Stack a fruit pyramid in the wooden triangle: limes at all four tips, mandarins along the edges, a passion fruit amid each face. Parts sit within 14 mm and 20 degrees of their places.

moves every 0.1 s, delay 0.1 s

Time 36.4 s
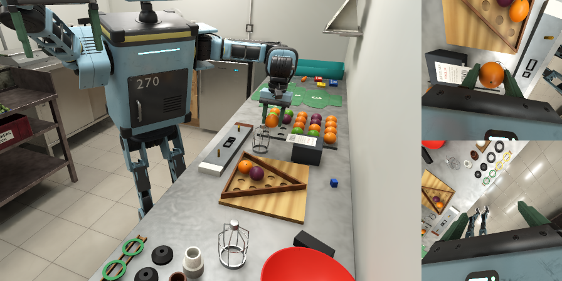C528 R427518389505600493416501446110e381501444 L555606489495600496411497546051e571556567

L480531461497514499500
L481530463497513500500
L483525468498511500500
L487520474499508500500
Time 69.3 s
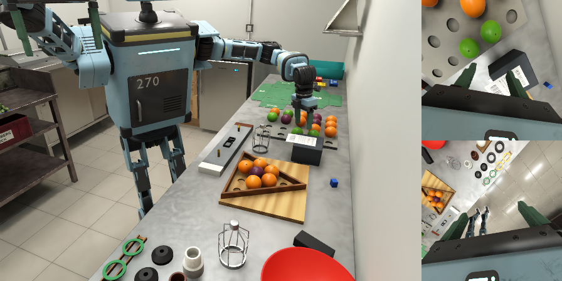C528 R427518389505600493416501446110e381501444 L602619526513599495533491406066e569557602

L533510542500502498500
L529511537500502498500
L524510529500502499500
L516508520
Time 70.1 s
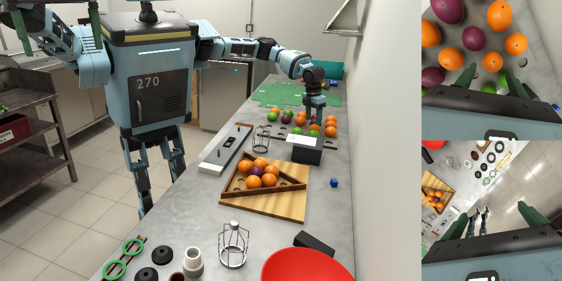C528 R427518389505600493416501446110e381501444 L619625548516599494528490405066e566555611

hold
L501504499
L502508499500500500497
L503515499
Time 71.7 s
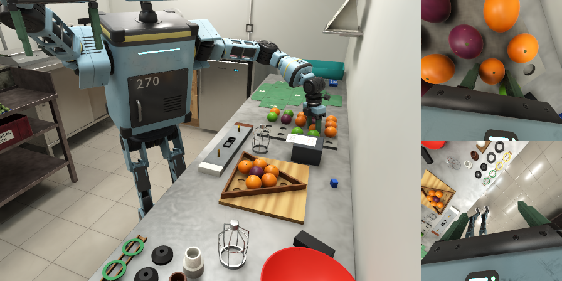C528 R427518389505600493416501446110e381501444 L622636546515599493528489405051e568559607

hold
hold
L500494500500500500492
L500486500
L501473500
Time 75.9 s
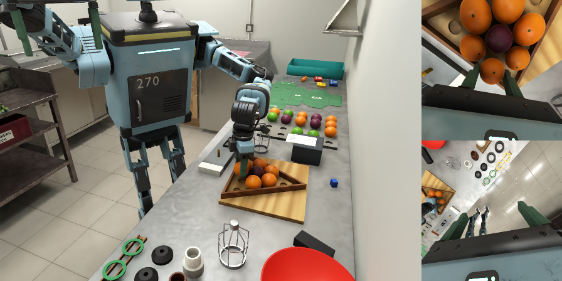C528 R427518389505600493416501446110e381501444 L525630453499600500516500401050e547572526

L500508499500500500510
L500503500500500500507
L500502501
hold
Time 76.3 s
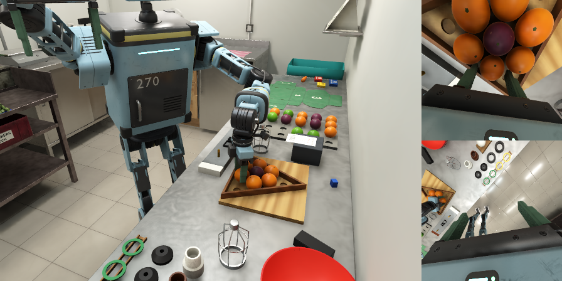C528 R427518389505600493416501446110e381501444 L525635453500600500517500401057e546574526

hold
hold
L500502500
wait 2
L500496500
L501489501499500500509
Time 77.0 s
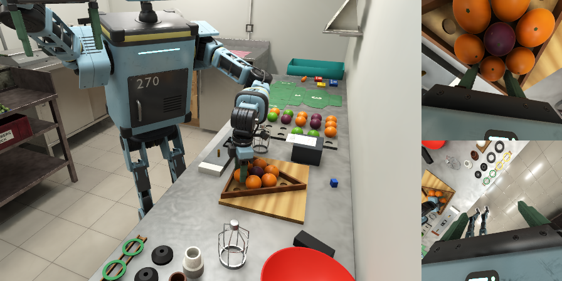C528 R427518389505600493416501446110e381501444 L525635453500600501517501401057e545574526

L504475503
L508466509
L518469521
L529477533e528488532
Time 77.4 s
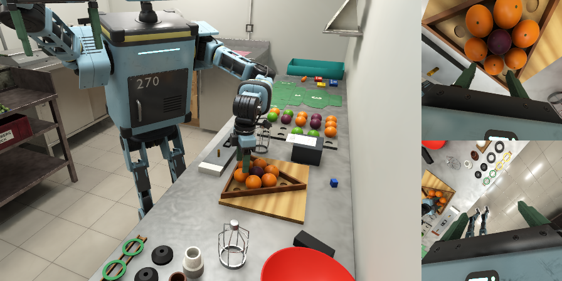C528 R427518389505600493416501446110e381501444 L527623455500600499517499401066e549570528

L535482539e529489539
L535482540501499500500e526489540
L534482540
L534482539
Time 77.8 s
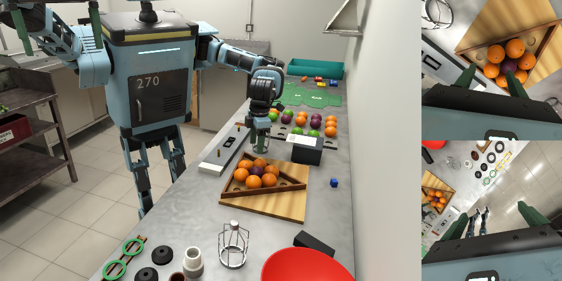C528 R427518389505600493416501446110e381501444 L543614474500600500518500402066e563564548

L535482539
L535483539
L535486540
L535490540
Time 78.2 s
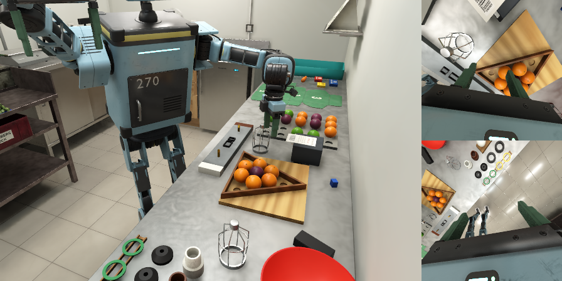C528 R427518389505600493416501446110e381501444 L558607491500600500518500402066e570561567

L536496541e506490544
L536502541500499500500
L535511540
L534519538
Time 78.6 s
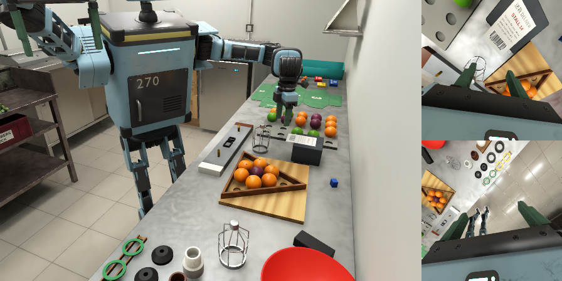C528 R427518389505600493416501446110e381501444 L572607507500600499518499402066e572558581

L534523537
L533524537
L532524537
L532523537
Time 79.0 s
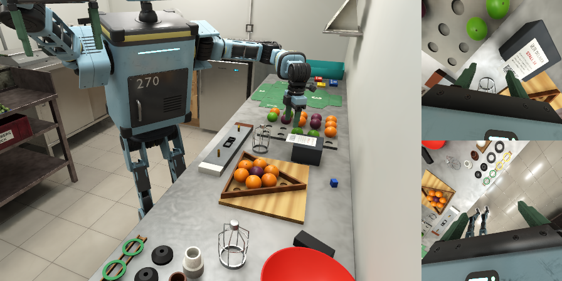C528 R427518389505600493416501446110e381501444 L586616523500600500518500402066e570558596

L528520532
L523517526
L516512518
L509507511
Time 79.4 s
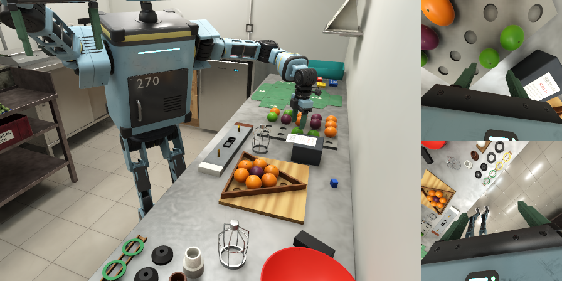C528 R427518389505600493416501446110e381501444 L599625537500600499518499402066e568557606

L504503505
hold
hold
hold
L499506499500500500497
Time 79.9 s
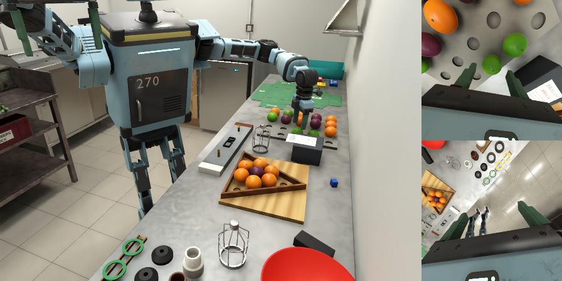C528 R427518389505600493416501446110e381501444 L600626538500600500518500402066e568557606

L499513499500500500494
L500520499
L500522499500499500497
L499518499
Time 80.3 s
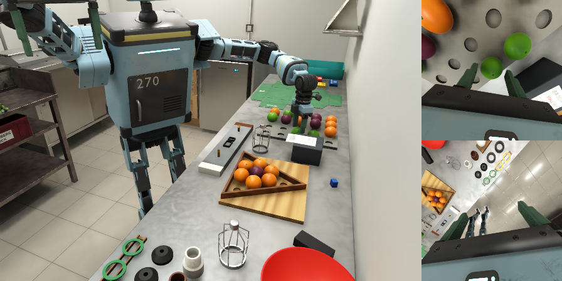C528 R427518389505600493416501446110e381501444 L600632538500600500519500402057e568559605

L499511500500500500500
L499505500
L500502500
hold
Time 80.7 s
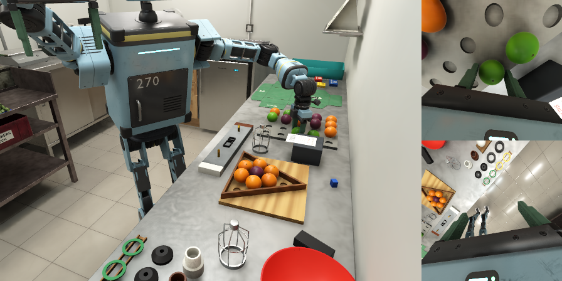C528 R427518389505600493416501446110e381501444 L599636537500600500519500402057e568561604

L500500500500500500460
L500500500500500500460
L500500500500500500460
L500499500500500500490
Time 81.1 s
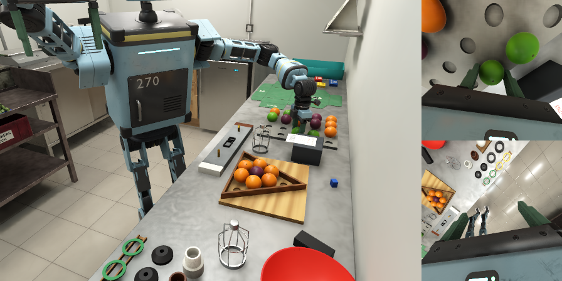C528 R427518389505600493416501446110e381501444 L599636538500600500519500402051e568561604

L500499500500500500490
L500499500500500500490
L500500500500500500490
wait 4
L500494500
L500486500e501492501
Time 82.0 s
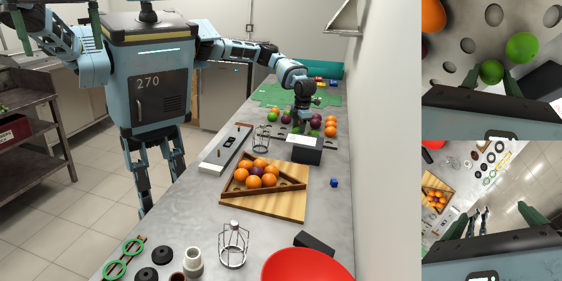C528 R427518389505600493416501446110e381501444 L599636537500600500519500402050e568560604

L500474499
L499465498500499500500
L493460491500498500500
L486461482501497500500
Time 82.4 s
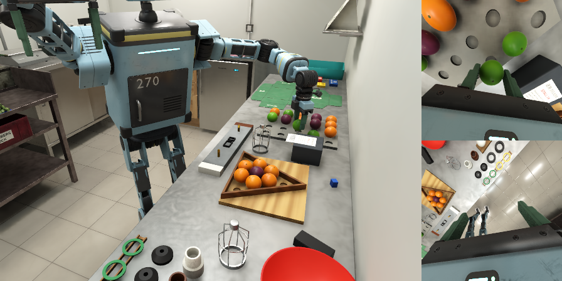C528 R427518389505600493416501446110e381501444 L598622536500600499520499402050e568556606

L478468471501497500500
L472476464500497500500
L469480461500496500500
L469480461500495500500
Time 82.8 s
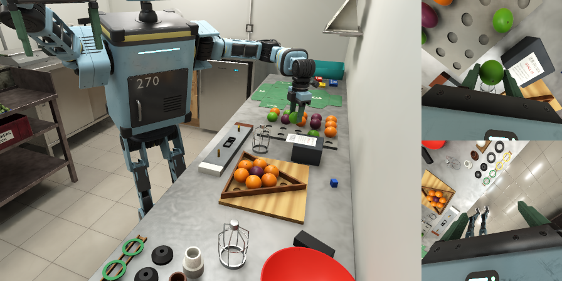C528 R427518389505600493416501446110e381501444 L587610522500600500525500403050e570557596

L469480461500495500500e505499465
L470479460500496500500
L469481460500496500500
L468484461499495500500
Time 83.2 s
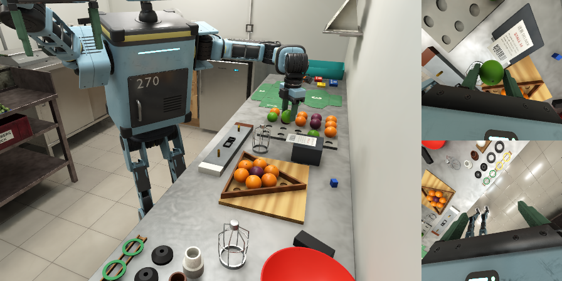C528 R427518389505600493416500446110e381501444 L575602507500600500531500405050e572556585

L468491460499495500500
L468499459500495501500
L467509459500496500500e492504457
L468514460500496500500
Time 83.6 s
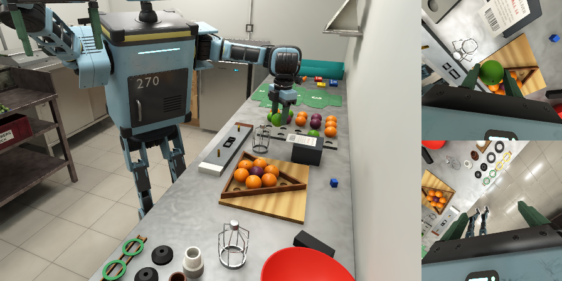C528 R427518389505600493416500446110e381501444 L561600489500600500538500408050e570558566

L468516460499495500500
L468517461499495500500
L468517461500496500500
L468517461500496500500
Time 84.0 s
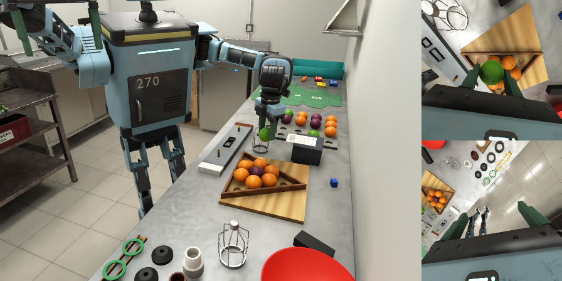C528 R427518389505600493416500446110e381501444 L545608470500600501545501411050e562562544

L468516460499496500500e476505461
L469516460499496500500
L469516461499496500500
L470517463500496500500
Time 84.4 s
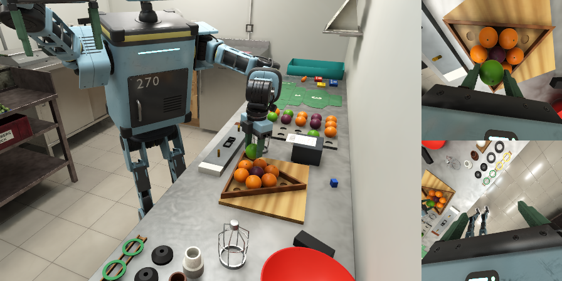C528 R427518389505600493416500446110e381501444 L533614455499600500550501413050e553564531

L474514467500497499500
L478511473499498499500
L486507482499499500500
L492504490
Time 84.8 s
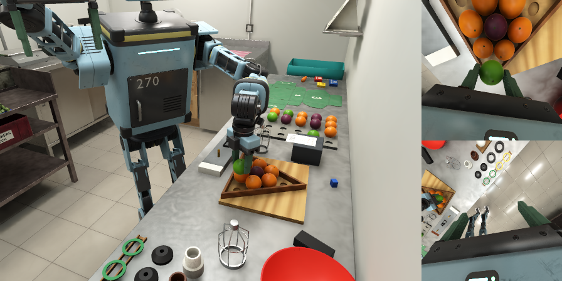C528 R427518389505600493416501446110e381501444 L522621441500600500554500416050e537567516

L497502495
L499501499
hold
hold
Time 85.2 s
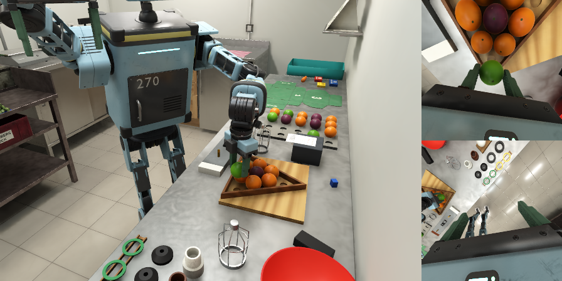C528 R427518389505600493416501446110e381501444 L521621440500600500554500416050e536567515

L500504500
L500510500500499500500
L499518500
L499522500e497507500
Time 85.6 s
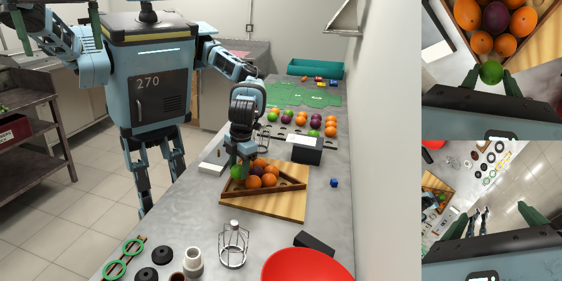C528 R427518389505600493416501446110e381501444 L521626440500600500554500416050e535569515

L500522500
L500518500
L500513501
L500507500500500500510
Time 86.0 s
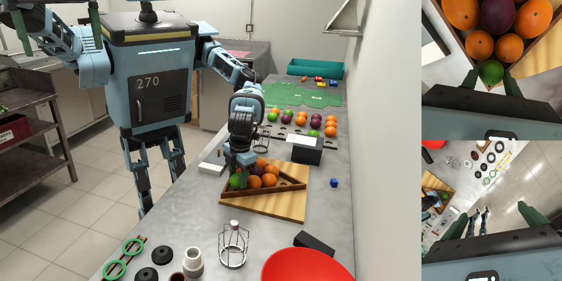C528 R427518389505600493416501446110e381501444 L521634440500600500554500416050e534572515

L500503500
L499502500
hold
hold
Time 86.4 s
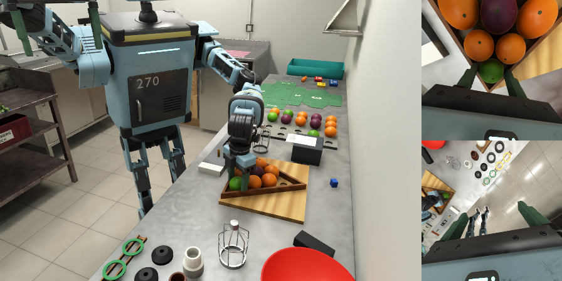C528 R427518389505600493416501446110e381501444 L521635440500600500554500416060e533572515

hold
hold
L500494500
L501487501500500500506
L504475503
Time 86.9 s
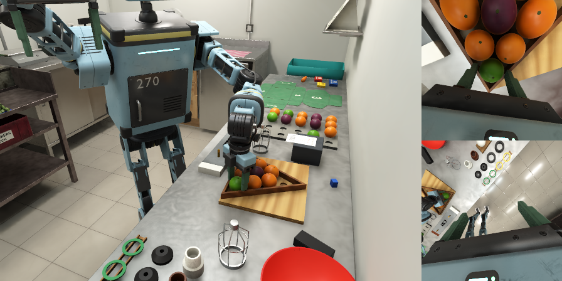C528 R427518389505600493416501446110e381501444 L521632440500600500554500416061e534571515

L509468508500501499500
L520474520500503499500
L532488533500504499500e537494531
L539495539500505498500
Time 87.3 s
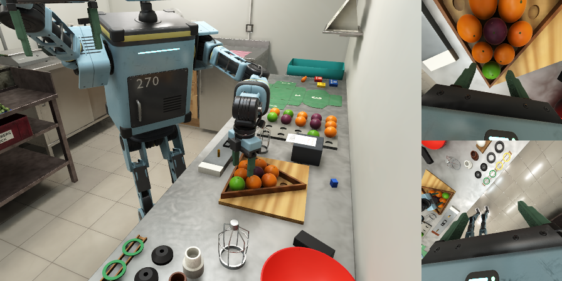C528 R427518389505600493416501446110e381501444 L527622446501600500552499415066e541568519

L540495539500506498500
L539496539500506499500
L539497539500506498500
L539496538500506498500e524493540
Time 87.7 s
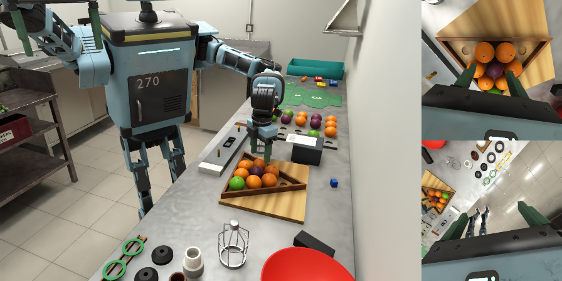C528 R427518389505600493416501446110e381501444 L547620465505600498543497410066e559567541

L539496538500506498500
L539496538500506498500
L540496539501507498500
L539495538500507498500
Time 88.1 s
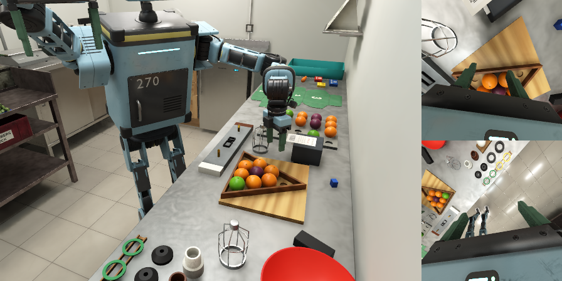C528 R427518389505600493416501446110e381501444 L561619480507600498536495407066e566564555

L539496538500507498500
L539498539500506497500e508490541
L539499539500506497500
L540500538500506498500
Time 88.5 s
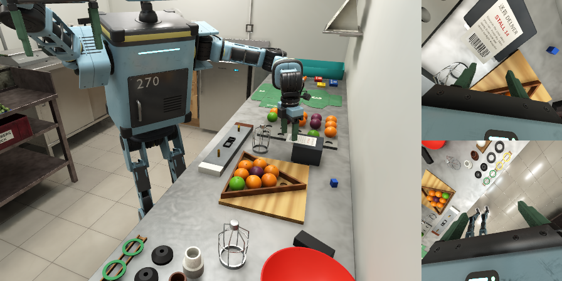C528 R427518389505600493416501446110e381501444 L578617497511599496526494404066e571561573

L540500538500506498500
L540501539500506498500
L539502539500506498500
L537508537500506498500
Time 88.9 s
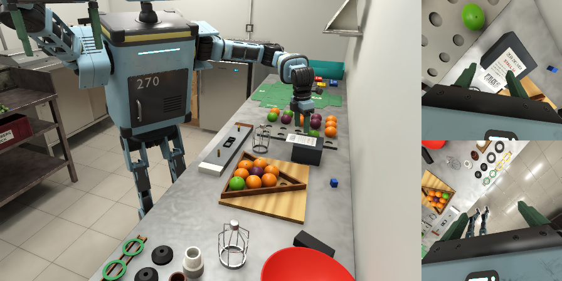C528 R427518389505600493416501446110e381501444 L596617513513599495516493402066e571559589

L536514535500505498500
L531515530500504498500
L525513525500503499500
L517509517500502499500
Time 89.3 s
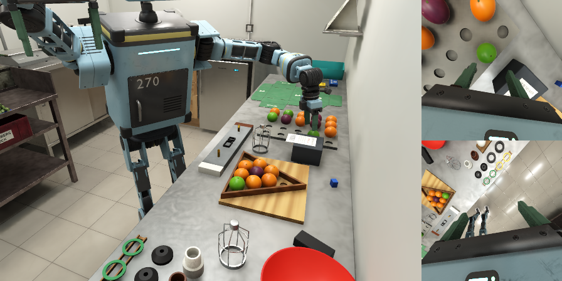C528 R427518389505600493416501446110e381501444 L610622528515599494509492401066e570558599

L511506510
L505503505
hold
hold
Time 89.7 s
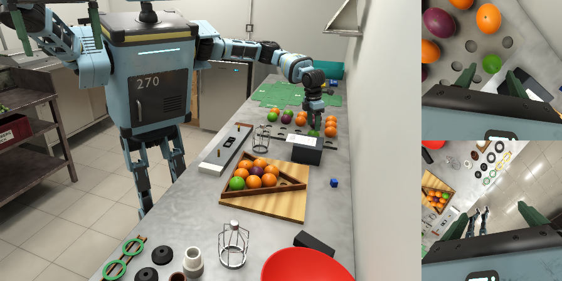C528 R427518389505600493416501446110e381501444 L614625532516598494508492401066e569558601

hold
L500504499
L501508499500500500497e501499497
L502515499
L503519498499501500497
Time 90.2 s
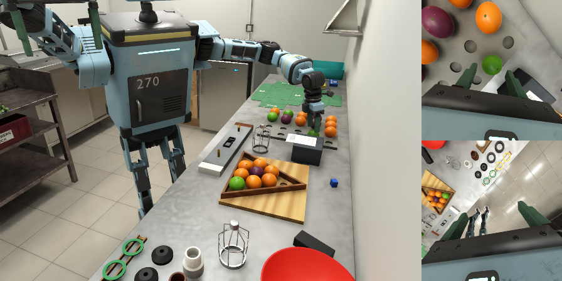C528 R427518389505600493416501446110e381501444 L615628531516598493508492401063e570558600

L502520498
L502517498500500500497
L502512499
L501507500
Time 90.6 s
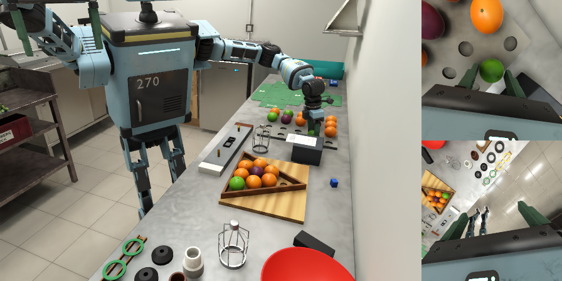C528 R427518389505600493416501446110e381501444 L616635531516598493507492401057e570561598

L500503500
hold
hold
L500500500500500500460
L500500500500500500460
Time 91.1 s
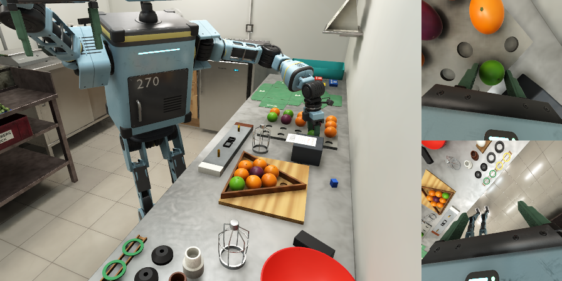C528 R427518389505600493416501446110e381501444 L616636531516598493507492401057e570561598

L500500500500500500460
L500500500500500500490
L500500500500500500490
L500500500500500500490
L500500500500500500490
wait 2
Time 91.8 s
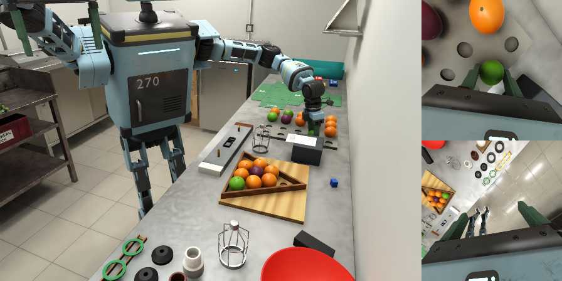C528 R427518389505600493416501446110e381501444 L616636531516598493507492401050e570561598

hold
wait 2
L500494500
L500486500
L501473499
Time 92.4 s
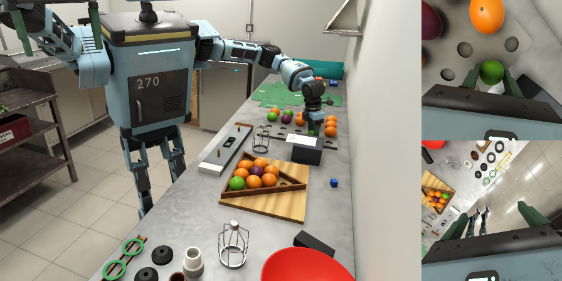C528 R427518389505600493416501446110e381501444 L616636531516598493507492401050e570561598

L500462498500501501500
L494458489501503501500
L486461478501506501500
L479470466502507502500
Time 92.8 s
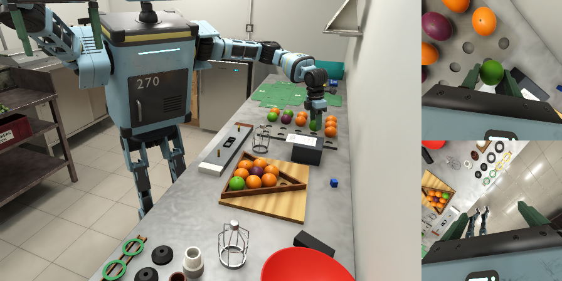C528 R427518389505600493416501446110e381501444 L615621529515599493505492400050e570557599

L474478459502507502500e505497470
L471489455502508502500e504499465
L471495454501508502500e502502463
L470500454501508503500e501504460
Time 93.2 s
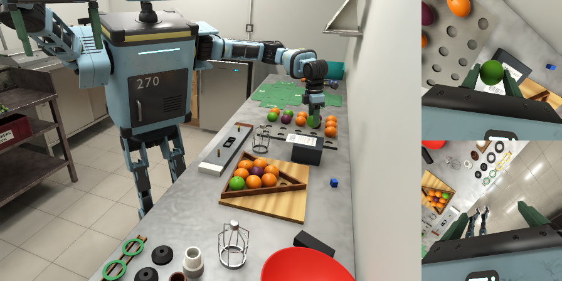C528 R427518389505600493416501446110e381501444 L603611510511599494493495400050e572557583

L471500454502508502500
L471500454502509502500
L470500453501509502500
L470503454501509502500
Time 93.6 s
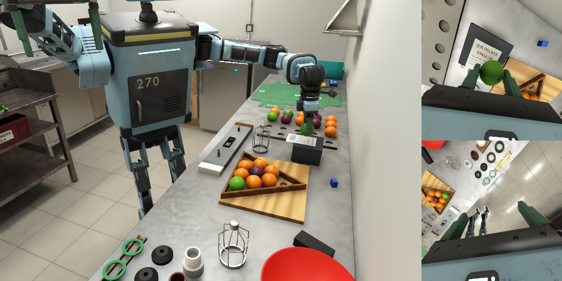C528 R427518389505600493416500446110e381501444 L591611492507600496482497402050e571558569

L470506454502509502500
L471508454502508502500e483501453
L471509454501508502500
L471508455501507502500
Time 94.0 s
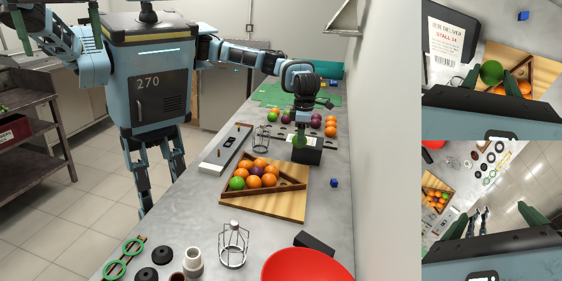C528 R427518389505600493416500446110e381501444 L577614470503600498468499405050e563560544

L472510458501507502500
L476510462501506501500
L480510469500504501500
L487508480500503500500
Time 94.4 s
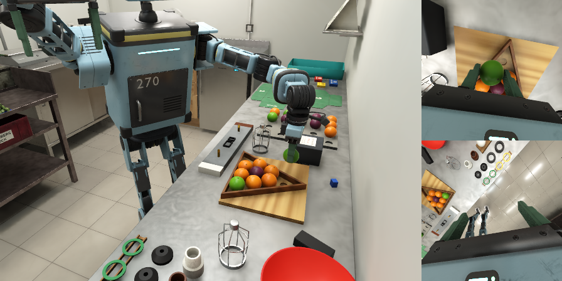C528 R427518389505600493416501446110e381501444 L567618454500600500460500408050e553561530

L493505489
L497502495
hold
hold
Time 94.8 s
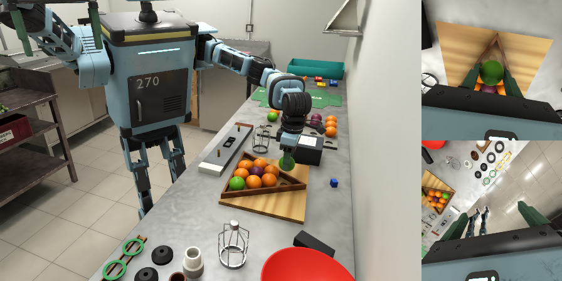C528 R427518389505600493416501446110e381501444 L563620448500600500457500410050e547562523

L500505499
L500511499
L499519499
L500524499
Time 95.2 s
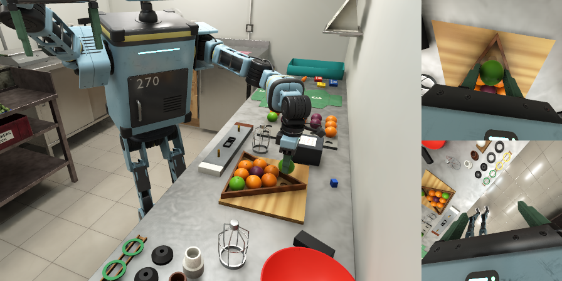C528 R427518389505600493416501446110e381501444 L563624448500600500457500410050e546563522

L500524498
L500520499500500501500
L499513499
L500509500501500500510
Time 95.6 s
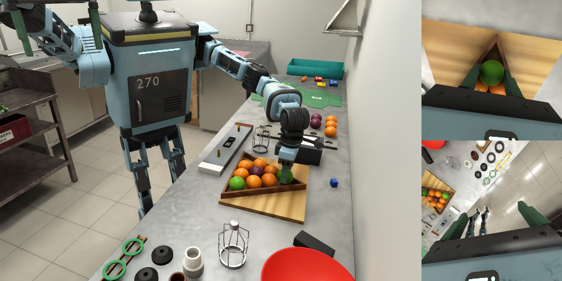C528 R427518389505600493416501446110e381501444 L562634447499600500457500410050e542568520

L500504499
L500503500
hold
hold
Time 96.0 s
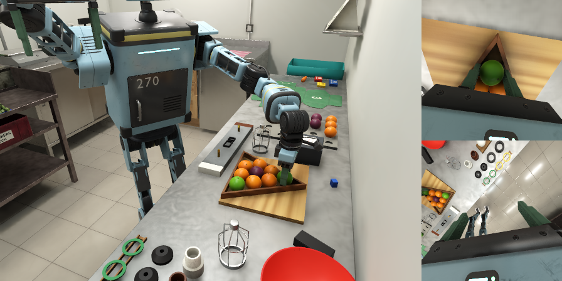C528 R427518389505600493416501446110e381501444 L562634447500600500457500410050e541568519

L499503498
hold
hold
hold
L499497498
